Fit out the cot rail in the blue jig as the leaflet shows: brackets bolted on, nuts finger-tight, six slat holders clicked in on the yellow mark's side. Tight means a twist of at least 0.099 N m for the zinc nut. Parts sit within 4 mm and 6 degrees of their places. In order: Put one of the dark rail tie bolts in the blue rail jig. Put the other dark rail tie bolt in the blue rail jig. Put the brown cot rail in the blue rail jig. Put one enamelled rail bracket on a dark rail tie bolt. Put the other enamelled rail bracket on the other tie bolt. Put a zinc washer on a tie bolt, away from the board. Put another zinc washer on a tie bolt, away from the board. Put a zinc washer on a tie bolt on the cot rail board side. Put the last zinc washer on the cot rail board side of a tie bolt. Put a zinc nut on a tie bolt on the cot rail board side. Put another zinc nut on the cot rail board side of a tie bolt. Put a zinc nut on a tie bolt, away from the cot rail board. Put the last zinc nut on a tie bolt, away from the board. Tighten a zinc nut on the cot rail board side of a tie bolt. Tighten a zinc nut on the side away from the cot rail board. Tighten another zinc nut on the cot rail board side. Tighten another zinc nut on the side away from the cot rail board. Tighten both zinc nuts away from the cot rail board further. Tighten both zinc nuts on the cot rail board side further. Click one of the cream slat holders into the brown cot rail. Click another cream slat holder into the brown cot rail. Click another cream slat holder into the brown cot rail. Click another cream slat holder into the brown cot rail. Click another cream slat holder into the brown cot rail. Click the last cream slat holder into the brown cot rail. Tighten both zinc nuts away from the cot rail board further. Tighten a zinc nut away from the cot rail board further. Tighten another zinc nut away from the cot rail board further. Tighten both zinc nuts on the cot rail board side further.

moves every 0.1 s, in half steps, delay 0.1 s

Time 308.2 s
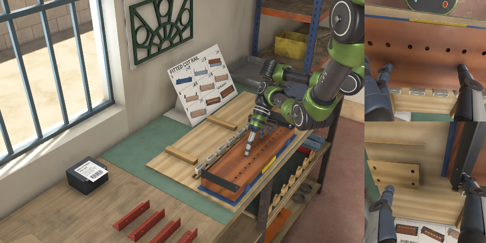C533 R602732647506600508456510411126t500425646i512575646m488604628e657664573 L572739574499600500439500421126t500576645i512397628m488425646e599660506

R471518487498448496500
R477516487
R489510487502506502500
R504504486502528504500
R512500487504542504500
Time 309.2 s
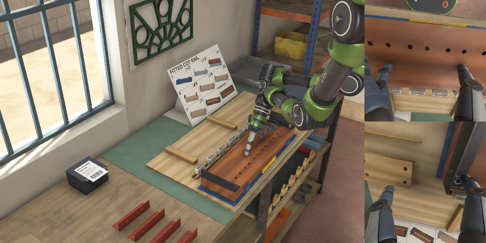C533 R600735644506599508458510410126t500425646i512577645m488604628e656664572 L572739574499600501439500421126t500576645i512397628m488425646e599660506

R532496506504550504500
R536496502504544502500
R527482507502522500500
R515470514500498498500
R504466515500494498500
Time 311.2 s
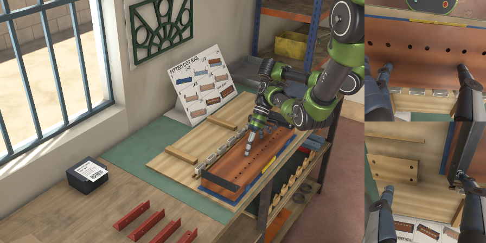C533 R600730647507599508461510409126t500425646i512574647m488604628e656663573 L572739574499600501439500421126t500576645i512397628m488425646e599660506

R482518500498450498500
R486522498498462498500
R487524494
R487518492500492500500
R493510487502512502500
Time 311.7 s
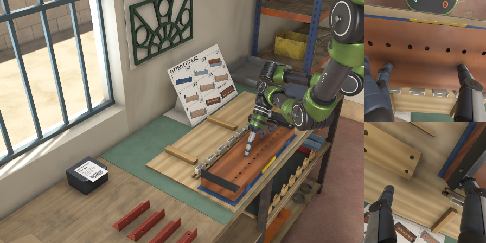C533 R596735647507599507490508401126t500425646i512574647m488604628e657664572 L572739574499600501439500421126t500576645i512397628m488425646e599660506

R500502486504530504500
R505498489506544505500
R505496493506550505500
R506496499506552505500
R512496503504552504500
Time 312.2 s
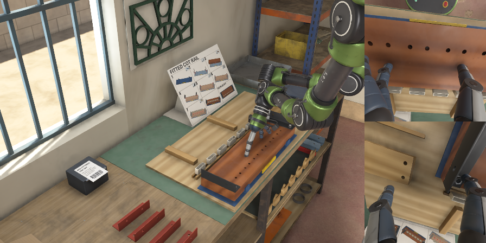C533 R597735644506599508469509405126t500425646i512578645m488604628e656664572 L572739574499600501439500421126t500576645i512397628m488425646e599660506

R520496504504552504500
R528496505504550504500
R534496502504548502500
R534496502504542502500
R517490506500508500500
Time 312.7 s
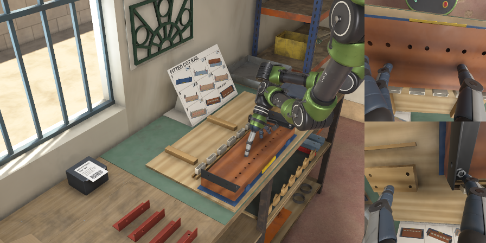C533 R602735645506600508437510423126t500425646i512579644m488604628e654663574 L572739574499600501439500421126t500576645i512397628m488424646e599660506

R498482514498468496500
R482482516495436493500
R475490511495420491500
R470504503495418493500
R469514492496424496500
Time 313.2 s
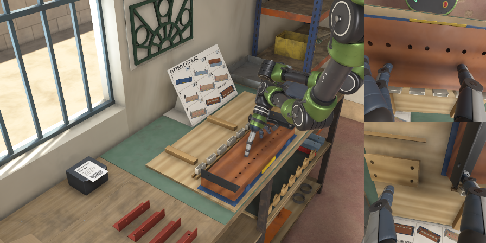C533 R600733648507600507462509408126t500425646i512575646m488604628e655663574 L572739574499600501439500421126t500576645i512397628m488425646e599660506

R471516489498448498500
R478516485
R492514485502506500500
R504512482506528503500
R512506485508542503500
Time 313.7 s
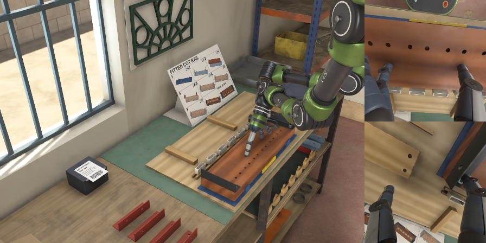C533 R596734646506600506487507401126t500425646i512579645m488604628e656663573 L572739574499600501439500421126t500576645i512397628m488425646e599660506

R513504489508548503500
R512500497508548503500
R514498502506548503500
R520498502506548503500
R526498505504548504500
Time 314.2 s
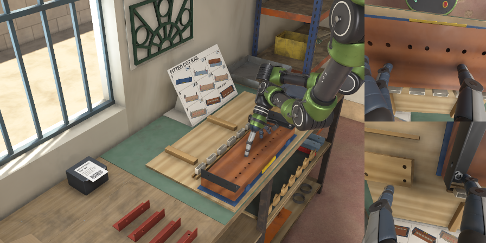C533 R598735645506600508455510411126t500425646i512578645m488604628e654663573 L572739574499600501439500421126t500576645i512397628m488424646e599660506

R534498502504548504500
R534496502502540502500
R519488506500506500500
R498480514498466496500
R482482516497436494500
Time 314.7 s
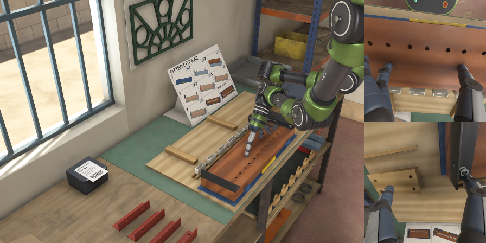C533 R603734646506600508435510425126t500425646i512580644m488604628e654663575 L572739574499600500439500421126t500576645i512397628m488424646e599660506

R473492511495422491500
R468504502495420493500
R467512492497424494500
R471516489498446498500
R479516486500474500500
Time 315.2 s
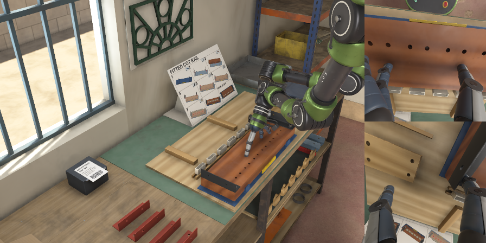C533 R597733647507599507483508402126t500425646i512575646m488604628e656663573 L572739574499600501439500421126t500576645i512397628m488424646e599660506

R494514483502506500500
R506514481504528502500
R512512483508542503500
R514512485508548503500
R511512489510550503500
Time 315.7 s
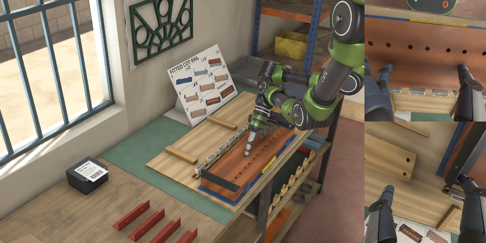C533 R597733645506600505475507403126t500425646i512571648m488604628e656663573 L572739574499600501439500421126t500577645i512397628m488425646e599660506

R511512493510552503500
R514512498512552503500
R522508500510552501500
R532506502510552501500
R536498502508544501500
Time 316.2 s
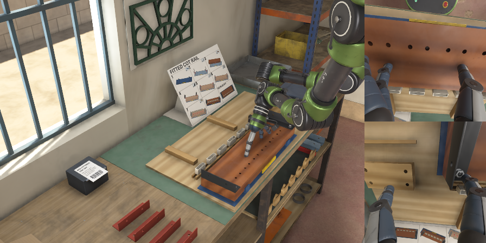C533 R600735645506600506443508418126t500425646i512578645m488604628e654663574 L572739574500600500439500421126t500577645i512397628m488424646e599660506

R521490506504508498500
R500482514498468496500
R482484514497436494500
R475492511495422493500
R470502503497418494500
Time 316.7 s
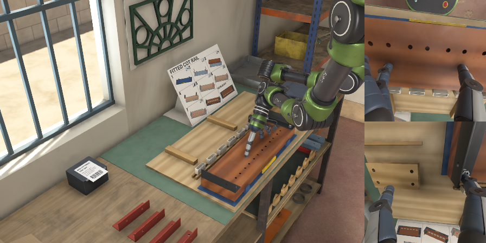C533 R601733647506600507451509413126t500425646i512576646m488604628e655663574 L572739574499600501439500421126t500577645i512397628m488425646e599660506

R468512494497424494500
R477510491498448496500
R489508493
R498506496502490500500
hold
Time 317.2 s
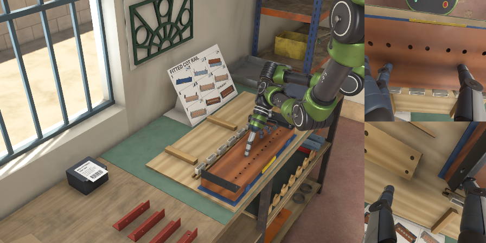C533 R597734647507599507490508401126t500425646i512574647m488604628e657664572 L572739574499600501439500421126t500577645i512397628m488425646e599660506

hold
hold
R494502495
R489506491500504500500
R493506487500516502500
R502502486502532504500
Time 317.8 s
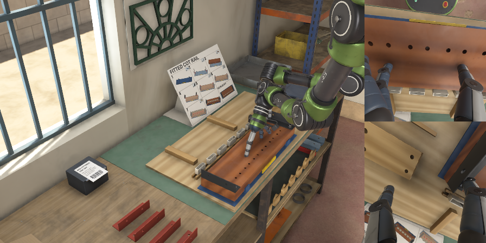C533 R596735646507599508491509401126t500425646i512573647m488604628e657664572 L572739574499600501439500421126t500577645i512397628m488425646e599660506

R506500487504544504500
R503498488506550505500
R503498494506552505500
R500498500505554507500
R504500504505554507500
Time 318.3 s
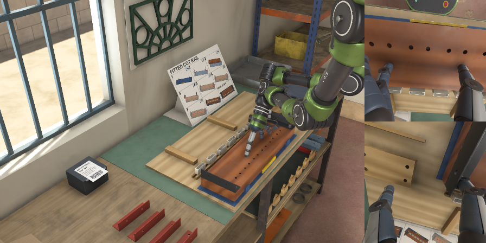C533 R600735644508599507467509406126t500425646i512565650m488604628e656664572 L573739574499600501439500421126t500577645i512397628m488425646e599660506

R505498509507556507500
R511498507507558507500
R513496510507552507500
R500488514506518503500 Lm500504502
R488482517500478498500
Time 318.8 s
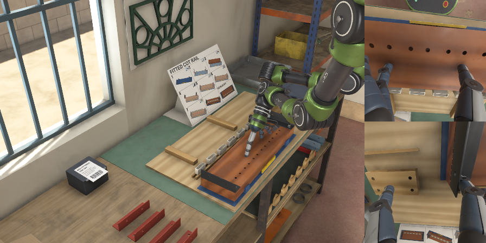C533 R604735645506600507438509422126t500425646i512565650m488604628e655663574 L572739574499600501439500421126t500577645i512397628m488425646e599660506

R476482517498444496500
R471488511497428494500
R470502501497422494500
R469512492496426496500
R471516489498448498500
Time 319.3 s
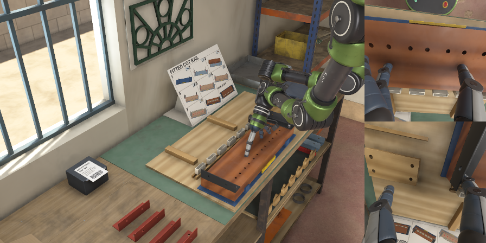C533 R599733648507599508468509406126t500425646i512573647m488604628e656663573 L572739574499600500439500421126t500577645i512397628m488424646e599660506

R477514487500476500500
R491508487502506500500
R504502486502528502500
R510498487504542504500
R511498491504548504500
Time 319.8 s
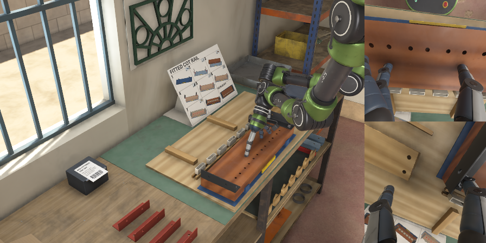C533 R596735645507599508484509402126t500425646i512573647m488604628e656664572 L572739574499600501439500421126t500577645i512397628m488424646e599660506

R508496497504550504500
R508496503504550504500
R511496507504552504500
R523498507504552504500
R534498504504552504500
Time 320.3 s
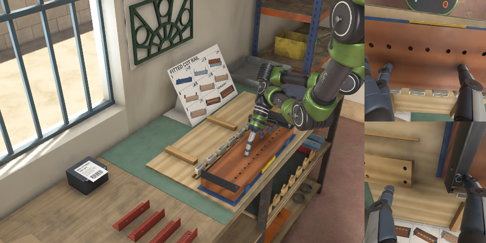C533 R599735644506600508453510412126t500425646i512579644m488604628e654663573 L572739574500600501439500421126t500577645i512397628m488424646e599660506

R536496504504544502500
R521488510502508500500
R500480518498468496500
R484482518497438494500
R472492513497424494500
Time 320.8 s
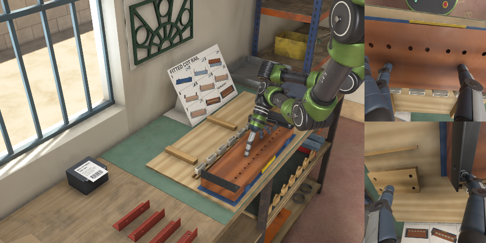C533 R603734646506600507439509422126t500425646i512581644m488604628e654663574 L572739574500600501439500421126t500577645i512397628m488424646e599660506

R468502502497422494500
R469512492497426494500
R473514489498448496500
R477514487500474500500
R491508487502506502500
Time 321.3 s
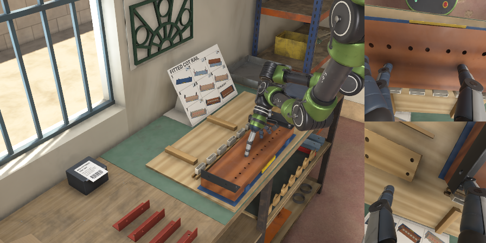C533 R597734647507599508487508401126t500425646i512574647m488604628e657664572 L572739574500600501439500421126t500577645i512397628m488424646e599660506

R504502486502528504500
R510498487504542504500
R511496491504548504500
R510496497504550504500
R510496503504550504500
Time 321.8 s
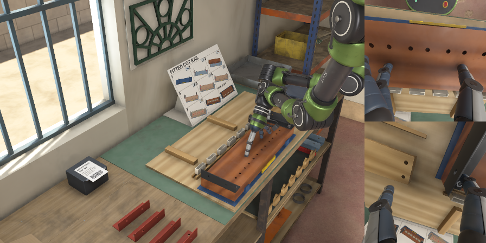C533 R598735644506599508472509404126t500425646i512575646m488604628e656664572 L572739574499600501439500421126t500577645i512397628m488424646e599660506

R515496506504552504500
R523496507504552502500
R532498506504550502500
R536496504504544502500
R519488510502508500500
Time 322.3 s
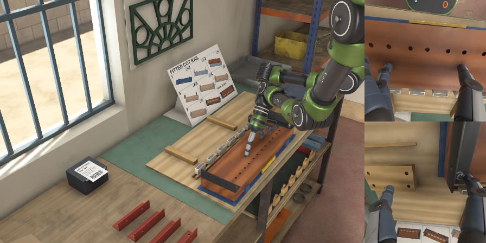C533 R601735645506600508440510420126t500425646i512582643m488604628e654663574 L572739574500600501439500421126t500577645i512397628m488424646e599660506

R500480516498470498500
R484484518497438494500
R474492515497424494500
R470504503497420494500
R469512492497426494500
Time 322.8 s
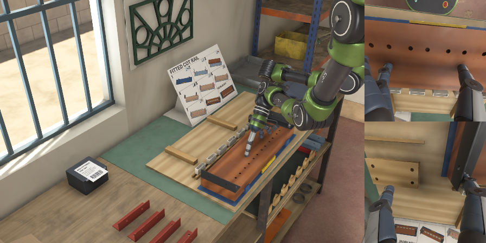C533 R601733648506600507457509410126t500425646i512575646m488604628e655663574 L572739574500600501439500421126t500577645i512397628m488424646e599660506

R471514489498448496500
R477512487500476498500
R491508487502506502500
R504502486502528504500
R510498487504542504500
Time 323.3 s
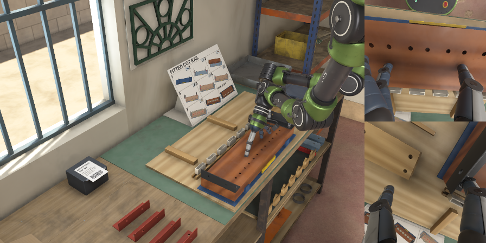C533 R596735646507599508489509401126t500425646i512574647m488604628e657664572 L572739574500600501439500421126t500577645i512397628m488424646e599660506

R511496491504548504500
R510496497504550504500
R510496503504550504500
R515496506504550504500
R523496507504550504500
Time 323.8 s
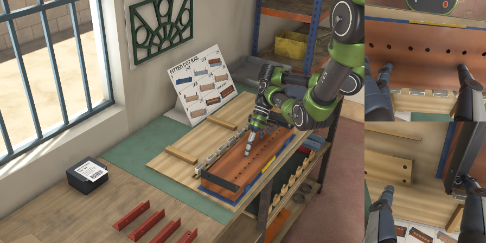C533 R599735644506600508459509409126t500425646i512578645m488604628e655663573 L572739574499600501439500421126t500577645i512397628m488424646e599660506

R532498506504550502500
R536496504504546502500
R527484509502524500500
R514472516500500498500
R502470514500494498500
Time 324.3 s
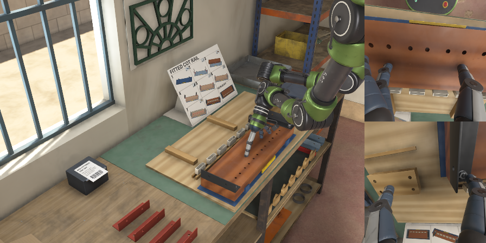C533 R604734645506600508433510427126t500425646i512584642m488604628e654663574 L572739574500600501439500421126t500577645i512397628m488424646e599660506

R493472507502502500500
R490476499502512500500
R490480497502516500500
R494486497
hold
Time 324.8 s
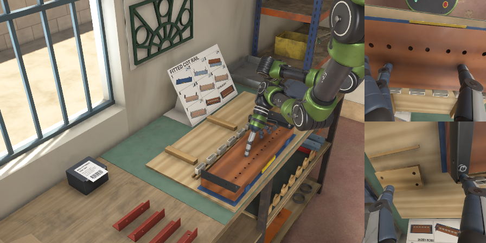C533 R603729647506599508431510428126t500425646i512574647m488604628e653662575 L572739574500600501439500421126t500577645i512397628m488424646e599660506

R500498498500502500500
R500498498
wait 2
R496500498500492500500
R492504499498482500500
R488506499498468498500
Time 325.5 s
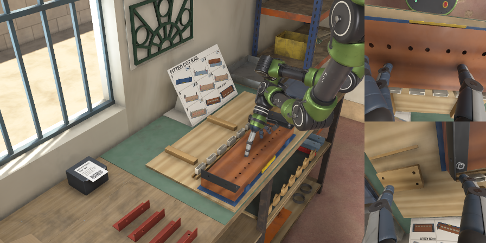C533 R602728647506599508430510430126t500425646i512574647m488604628e653662576 L572739574500600501439500421126t500577645i512397628m488424646e599660506

R484508498498456496500
R480510498496444496500
R478512500496434496500
R476512501496432496500
R478514500496436496500
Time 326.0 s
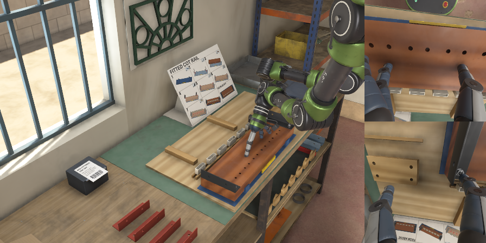C533 R599730647507599508457510410126t500425646i512574647m488604628e655663574 L572739574500600501439500421126t500577645i512397628m488424646e599660506

R482520498498450498500
R486524498498464498500
R487522494500478500500
R485514492500492500500
R493506489502512502500
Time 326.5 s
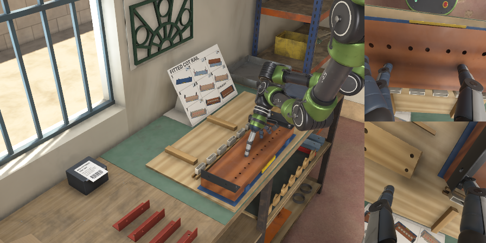C533 R595734647507599508491508401126t500425646i512575647m488604628e656664572 L572739574499600501439500421126t500577645i512397628m488424646e599660506

R502504486504532504500
R506502487506544505500
R505498493506550505500
R506494499506552505500
R512496503506552505500
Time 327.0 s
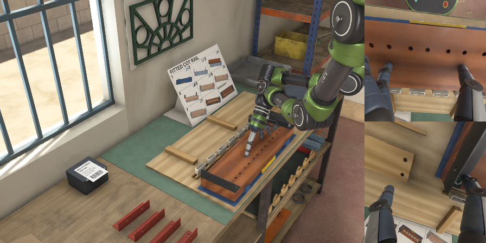C533 R596735644506599508474509404126t500425646i512577645m488604628e655663572 L572739574499600501439500421126t500577645i512397628m488424646e599660506

R520498504504552504500
R528498505504550504500
R534498502504548502500
R536496500502540502500
R519490506500506498500
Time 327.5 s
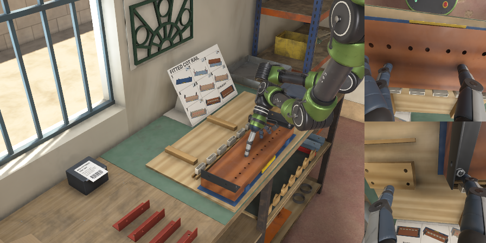C533 R600735645505600508441510420126t500425646i512578645m488604628e653662575 L572739574500600501439500421126t500577645i512397628m488424646e599660506

R498486514498468496500
R480488516497436494500
R473494511495422493500
R468504502497418494500
R469510492497424494500
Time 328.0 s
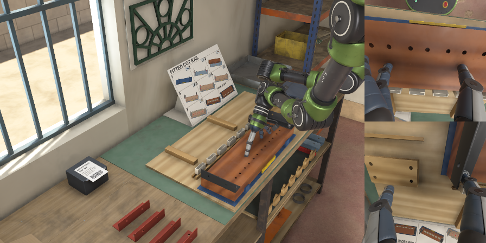C533 R599733648506600508457509410126t500425646i512575646m488604628e654663574 L572739574500600501439500421126t500577645i512397628m488424646e599660506

R471514487498446496500
R479514486500474498500
R494512483502506500500
R506510483504528502500
R512510483506542505500
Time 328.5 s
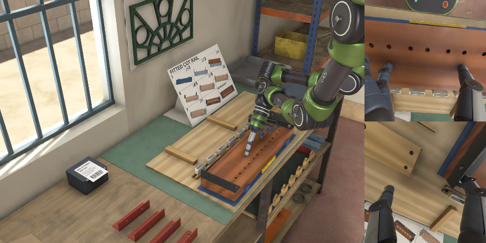C533 R594734647506600507490508401126t500425646i512574646m488604628e655663573 L572739574499600501439500421126t500577645i512397628m488424646e599660506

R513508487508548503500
R515504494508550503500
R516502500508550503500
R520498504506548503500
R526498505506548503500
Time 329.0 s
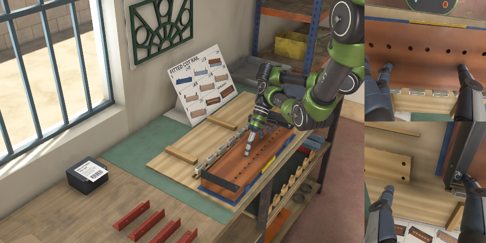C533 R597735645506600507459509409126t500425646i512577645m488604628e654663574 L572739574500600501439500421126t500577645i512397628m488424646e599660506

R532498504504548502500
R534498500504540502500
R519492506500506500500
R498486514498466496500
R482486516495436493500
